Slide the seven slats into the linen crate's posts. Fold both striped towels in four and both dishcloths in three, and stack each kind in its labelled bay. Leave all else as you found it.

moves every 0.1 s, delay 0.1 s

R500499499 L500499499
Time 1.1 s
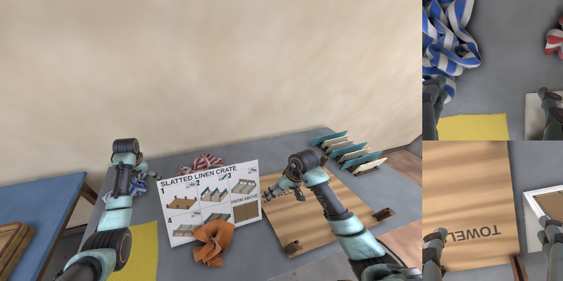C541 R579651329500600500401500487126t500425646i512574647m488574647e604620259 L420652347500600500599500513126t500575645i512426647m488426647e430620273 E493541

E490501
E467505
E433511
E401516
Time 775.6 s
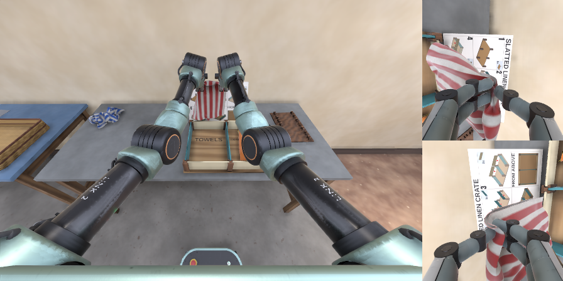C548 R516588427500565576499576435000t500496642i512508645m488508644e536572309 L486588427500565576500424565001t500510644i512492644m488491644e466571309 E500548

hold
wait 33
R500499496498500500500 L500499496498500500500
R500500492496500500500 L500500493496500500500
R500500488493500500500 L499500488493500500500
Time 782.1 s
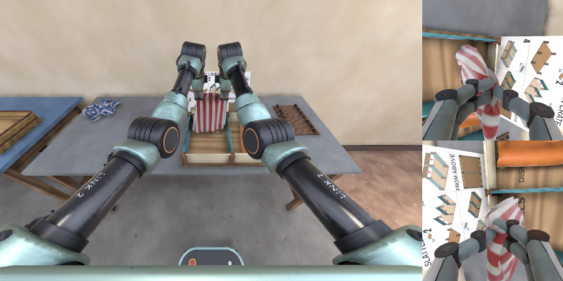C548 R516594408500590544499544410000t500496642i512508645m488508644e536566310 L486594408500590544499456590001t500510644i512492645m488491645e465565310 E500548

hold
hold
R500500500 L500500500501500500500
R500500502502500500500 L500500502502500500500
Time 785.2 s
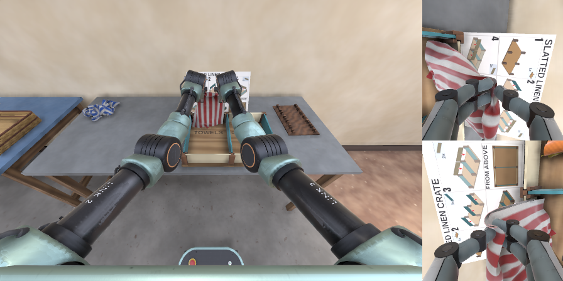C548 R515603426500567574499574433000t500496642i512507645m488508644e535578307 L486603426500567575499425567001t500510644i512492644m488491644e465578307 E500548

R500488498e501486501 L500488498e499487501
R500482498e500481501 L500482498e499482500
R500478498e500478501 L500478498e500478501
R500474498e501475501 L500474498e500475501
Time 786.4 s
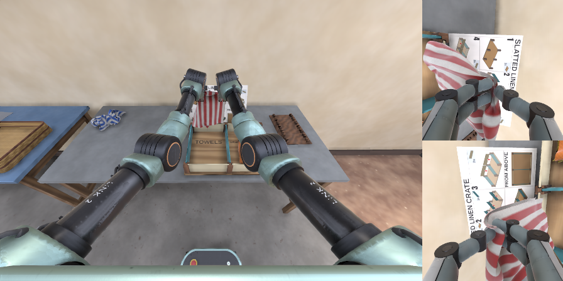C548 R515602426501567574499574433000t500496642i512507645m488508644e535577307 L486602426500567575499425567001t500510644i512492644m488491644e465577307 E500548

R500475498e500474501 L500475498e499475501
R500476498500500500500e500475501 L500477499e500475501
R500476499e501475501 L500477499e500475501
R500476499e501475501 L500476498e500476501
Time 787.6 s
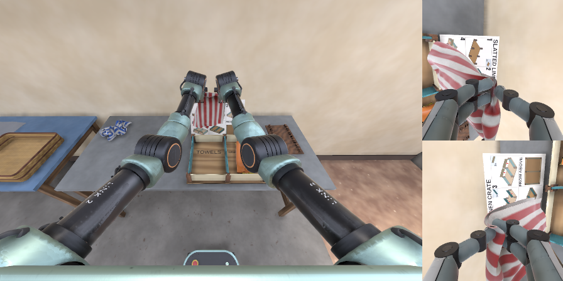C548 R515604426500567574499574433000t500496642i512507645m488508644e535578307 L486604426500567575499425567001t500510644i512492644m488491644e465578307 E500548

hold
hold
hold
R499491497499500500500 L499492498499500500500
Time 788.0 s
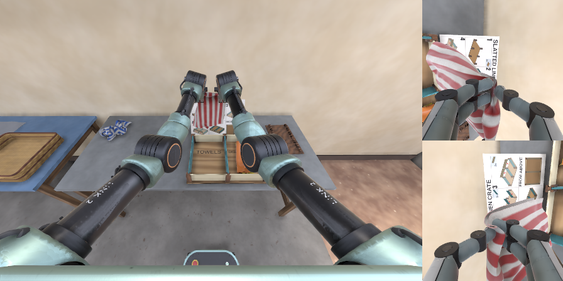C548 R515604426501567574499574433000t500496642i512507645m488508644e536578307 L486603426500567575499425567001t500510644i512492644m488491644e465578306 E500548

R499483496 L499484497
R500472496498500500500 L499472496498500500500
R500466494497500500500 L500465494497500500500
R500460494497500501500 L500460494497500500500
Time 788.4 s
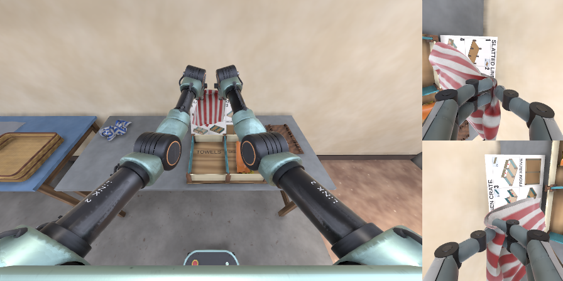C548 R515598425501568573499573432000t500496642i512507645m488508644e535575307 L485598425500568573499427568001t500510644i512492644m488491644e465575307 E500548

R499462494497500501500 L500462494497500500500
R500469495497500500500 L500470495497500500500
R500479496 L500479497498500500500
R500489497 L500489498
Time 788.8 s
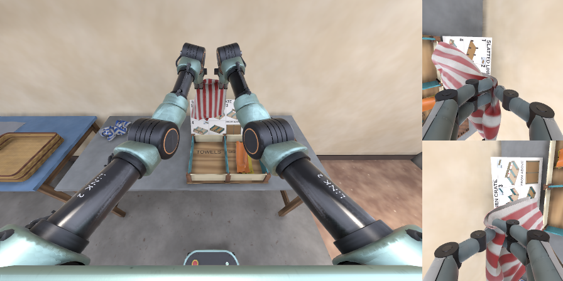C548 R515583424500571570499570429000t500496642i512507645m488508644e535565310 L485583424500571570499430571001t500510644i512492644m488491644e465565310 E500548

hold
hold
hold
hold
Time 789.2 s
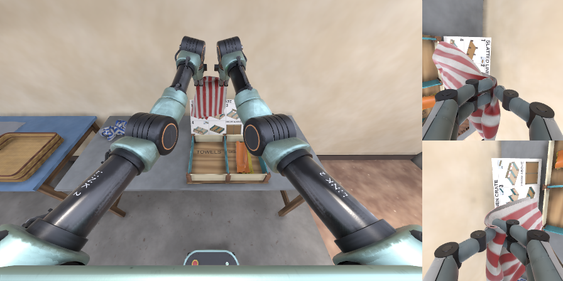C548 R515580423500572569499569428000t500496642i512507645m488508644e536564310 L486580424500572570499430572001t500510644i512492644m488491644e465563310 E500548

B500503499
B501509497
B501516494
B502522492
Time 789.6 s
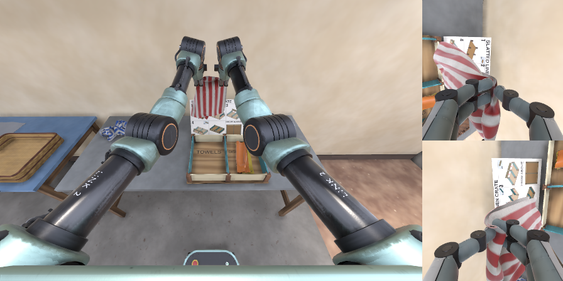C548 R515580423500572570499570428000t500496642i512507645m488508644e535564310 L485580424500572570500430572001t500510644i512492644m488491644e464563310 E500548

B502528490
B503534488
B503541485
B504545484
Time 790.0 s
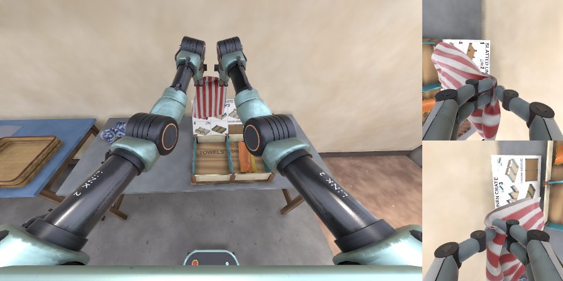C548 R515580423500572570499570428000t500496642i512507645m488508644e535564310 L485580424500572570499430572001t500510644i512492644m488491644e464563310 E500548

R498499499 B505550482
B505554480
B505558479
B506563478
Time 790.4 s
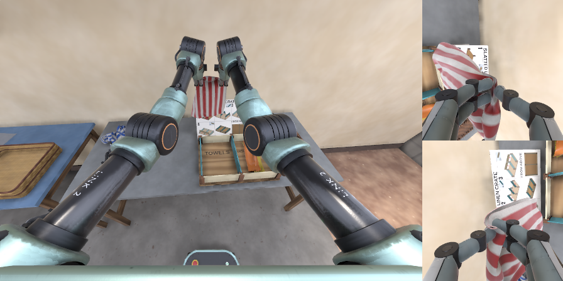C548 R515580424500572570499570428000t500496642i512507645m488508644e536564310 L486580424500572570499430572001t500510644i512492644m488491644e465563310 E500548

B506567476
B507570474
B507571474
L499499498 B507572474
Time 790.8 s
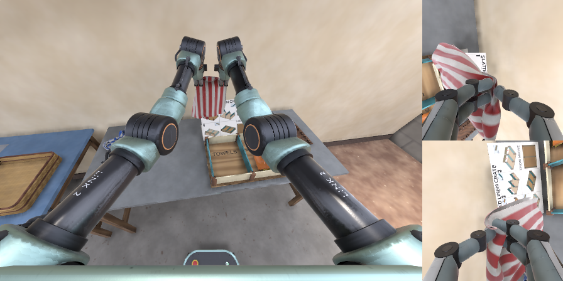C548 R515580424500572570499570428000t500496642i512507645m488508644e535564310 L486580424500572570499430572001t500510644i512492644m488491644e465563310 E500548

B507573474
B507574473
B507575473
B507576473
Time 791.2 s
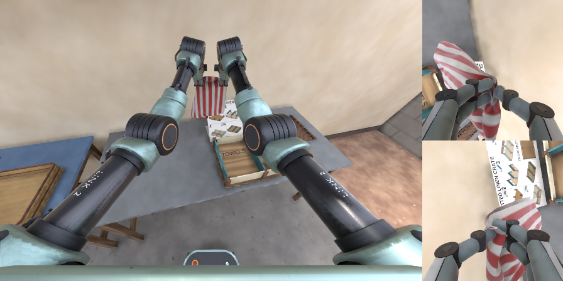C548 R515580424500572570499570428000t500496642i512507645m488508644e533563310 L485580424500572570499430572001t500510644i512492644m488491644e462563311 E500548

B508574473
B507572474
B507570474
B506566476
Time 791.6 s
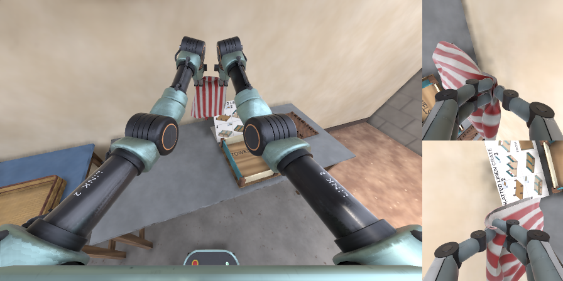C548 R515580424500572570499570428000t500496642i512507645m488508644e536563310 L486580424500572570499430572001t500510644i512492644m488491644e465563310 E500548

B506564477
B505559479
B505555480
B505551481
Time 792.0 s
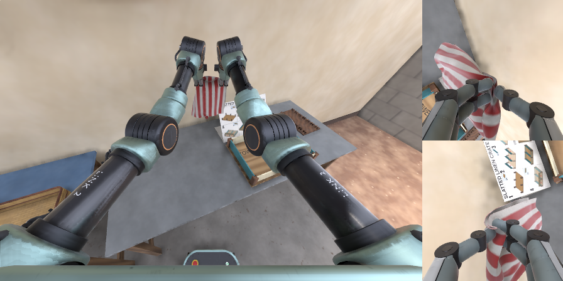C548 R515580424500572570499570428000t500496642i512507645m488508644e536564310 L486580424500572570499430572001t500510644i512492644m488491644e466563310 E500548

B504547483
B503540486
B503536487
B503529489
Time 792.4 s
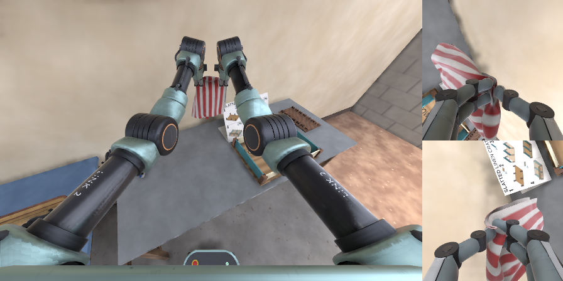C548 R515580423500572569499569428000t500496642i512507645m488508644e536564310 L486580424500572570499431572001t500510644i512492644m488491644e465563310 E500548

B502522492
B501516494
B501510496
hold
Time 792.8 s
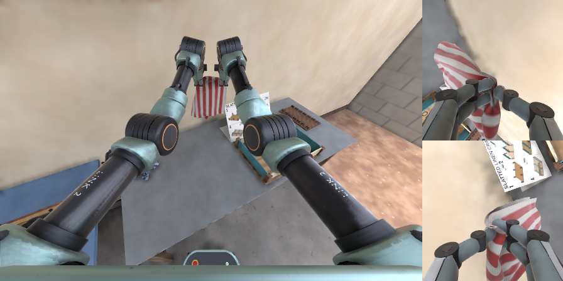C548 R515580423500572569499569428000t500496642i512507645m488508644e536564310 L486580424500572569499431572001t500510644i512492644m488491644e466563310 E500548

hold
hold
hold
hold
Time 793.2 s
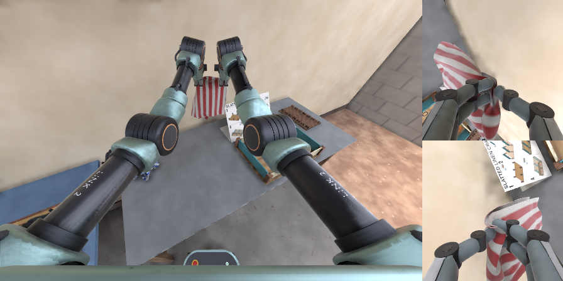C548 R515580423500572570499570428000t500496642i512507645m488508644e535564310 L486580424500572570499430572001t500510644i512492644m488491644e465563310 E500548

hold
hold
hold
hold
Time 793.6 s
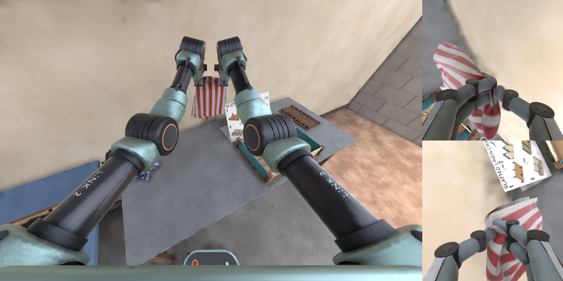C548 R515580424500572570499570428000t500496642i512507645m488508644e536564310 L486580424500572570499430572001t500510644i512492644m488491644e465563310 E500548

hold
hold
hold
hold
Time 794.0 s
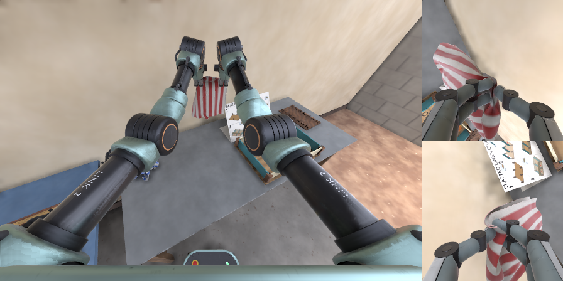C548 R515580424500572570499570428000t500496642i512507645m488508644e535564310 L486580424500572570499430572001t500510644i512492644m488491644e465563310 E500548

hold
Lt500477486i500516492m500516492
Lt500490494i500505497m500505497
Lt500507500i500491501m500492501
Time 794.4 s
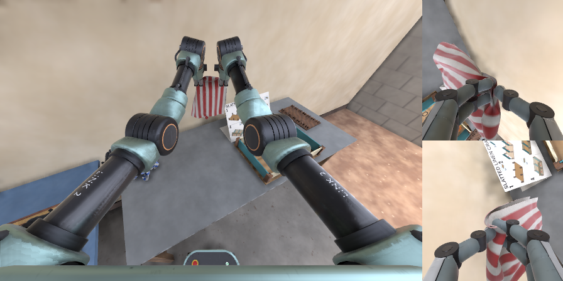C548 R515580424500572570499570428000t500496642i512507645m488508644e536564310 L486580424500572570499430572001t500510644i512492644m488491644e465563310 E500548

Lt500514502i500485502m500486502
Lt500516502i500484502m500485502
Lt500510502i500490502m500491502
Li500496501
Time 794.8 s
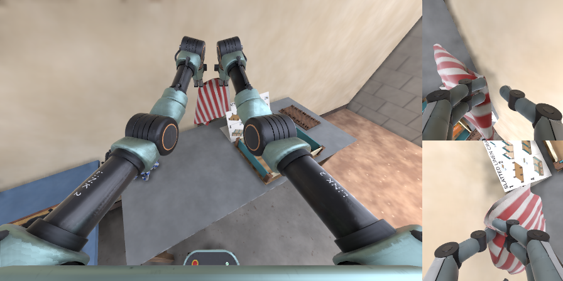C548 R515580424500572570499570428000t500496642i512507645m488508644e536564310 L486580424500572570499430572025t500521645i512480646m488480646e465563310 E500548

Lt500500501
Lt500499500i500501500m500501500
hold
hold
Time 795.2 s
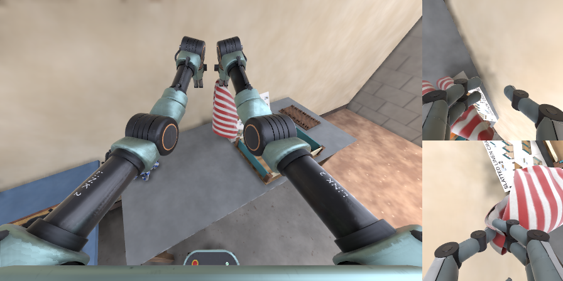C548 R515580424500572570499570428000t500496642i512507645m488508644e536564310 L486580424500572570499430572032t500525646i512476647m488476647e465563310 E500548

hold
hold
hold
L493498496500500499500
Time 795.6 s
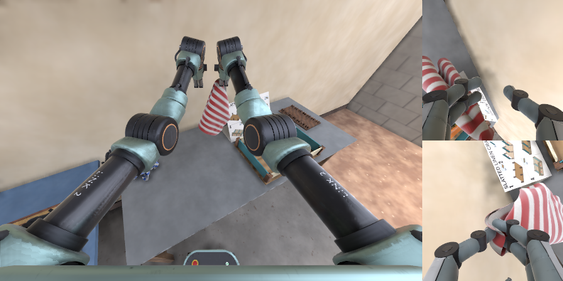C548 R515580424500572570499570428000t500496642i512507645m488508644e536564310 L486580424500572570499430572031t500524646i512477647m488477647e465563310 E500548

R500498497 L484498495500500497500
R499498497 L473497493500499495500
R498497496500501501500 L466497491500499494500
R498497495500502504500 L464497489499498491500
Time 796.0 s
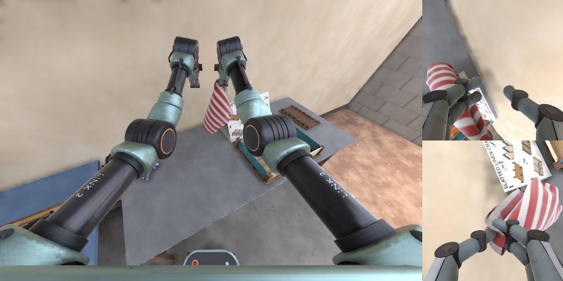C548 R515580423500572570499570428000t500496642i512507645m488508644e535564310 L480580422502572570496431572030t500524646i512477647m488477647e462569310 E500548

R499497494499503506500 L467499487497496488500
R500497493498505509500 L472500487496494487500
R501497492499506513500 L476502488495492485500
R502498491499507514500 L479504489495491484500
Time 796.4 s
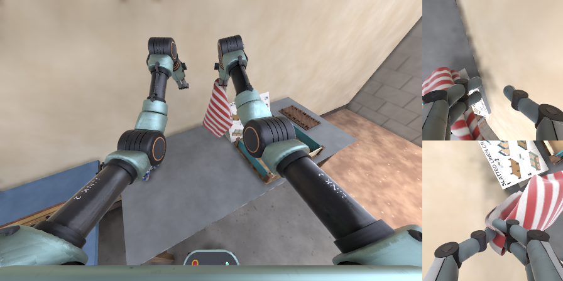C548 R514579422497573569490568427000t500496642i512507645m488508644e536565310 L466579418510573568482435573030t500524646i512477647m488477647e453577310 E500548

R503498491498507514500 L481506489495491484500
R502497490498507514500 L482506490495492485500
R503497489498507514500 L483507491495491485500
R502497489498507514500 L485508491495491485500
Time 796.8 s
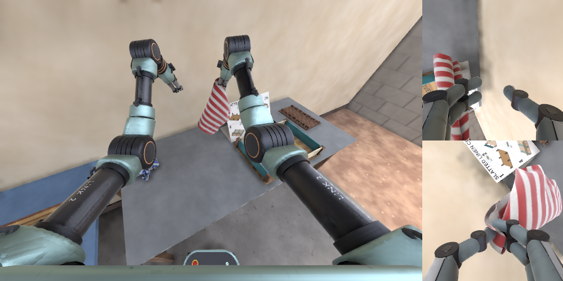C548 R515578418489573568469562428000t500496641i512507645m488508644e537571309 L458582414519574564458447574030t500524646i512477647m488477647e445581309 E500548

R502498489498507514500 L486508492495492485500
R503498489498507514500 L486509492495492484500
R503498489498507514500 L486509492495492484500
R502498489498507514500 L487509492495492485500
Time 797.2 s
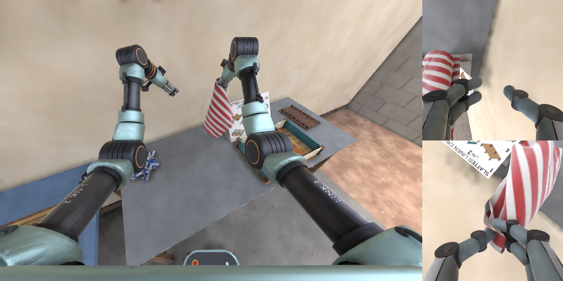C548 R516578414481572567450551431000t500496641i512507645m488507644e539577308 L452586411528574562439464570030t500524646i512477647m488477647e437585308 E500548

R502498489497507513500 L487508492494491486500
R501497490496507512500m500482491 L487508491492491487500
R501497490495507512500 L487508491490492487500
R501498489495507512500 L488509490489492487500
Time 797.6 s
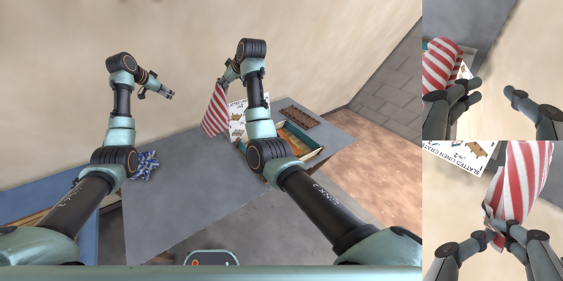C548 R516577410475570566434538435000t500496641i512507645m488507644e540581307 L446590408535573559425485564030t500524646i512477647m488477647e430588306 E500548

R501498489495507512500 L489509489489492488500
R501497490495507512500 L490509488490492488500
R501497490494508512500 L491510488490492487500
R500498489494508512500 L491510487489492487500
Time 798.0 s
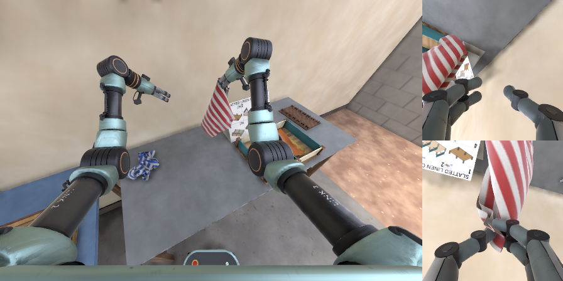C548 R516576406469570564422520440000t500496641i512507645m488507644e542584306 L441594404542574552417509555030t500524646i512477647m488477647e425589304 E500548

R500498489495507512500 L492510487489492488500
R500498489495507512500 L492511487490492488500
R501497489494507511500 L494511487490492488500
R501498489494507512500 L494511486489492488500
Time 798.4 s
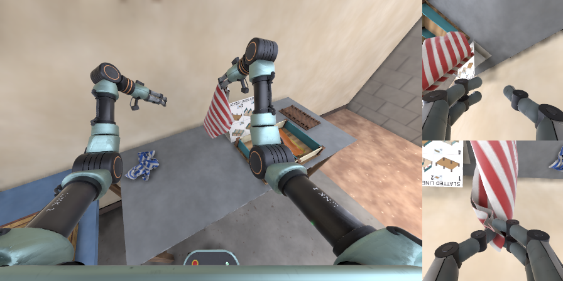C548 R516576402464570562414501449000t500496641i512507645m488507644e543586305 L438599399550573546415532541030t500524646i512477647m488477647e419591301 E500548

R500498490495507512500 L495511487489492488500
R500498490495507512500 L495511488490492488500
R500497489494507512500 L496512488489492487500
R500498489493508511500 L497512488488492488500
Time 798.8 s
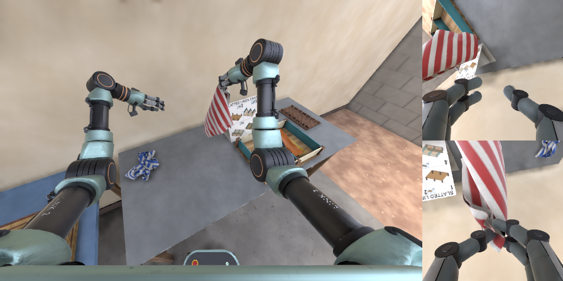C548 R516575398458568561411482459000t500496641i512507645m488507644e544589304 L436603394558571541418552525030t500524646i512477647m488477647e415594298 E500548

R500498490494508510500 L498510490489493490500
R500499493496505507500 L499506493492495494500
hold
hold
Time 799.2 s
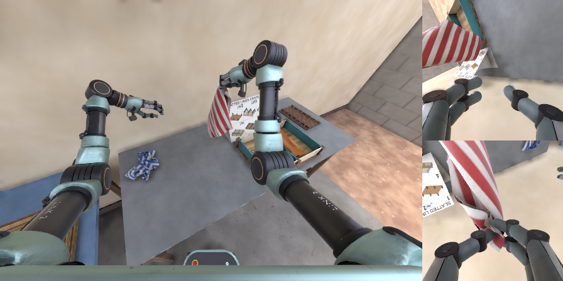C548 R515575395455567559411467470000t500496641i512507645m488507644e545591304 L435608390564568537425566507030t500524646i512477647m488477647e412596295 E500548

hold
hold
hold
R500498495496504504500 L499505495495497496500
